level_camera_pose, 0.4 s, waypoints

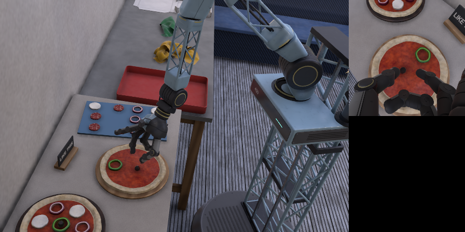R -13 1066 1077, -39 85 -35, -66 1 75, 38, tips 0 -29 176, 30 128 154, 0 32 178, -30 -25 119. Camera 1162, 7 62 78, 99 -12 0
R497766519461585465434501575038t500500500i500500500m500500500r500500500

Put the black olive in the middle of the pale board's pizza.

R499770520448565445428501569038i500501499m500499499
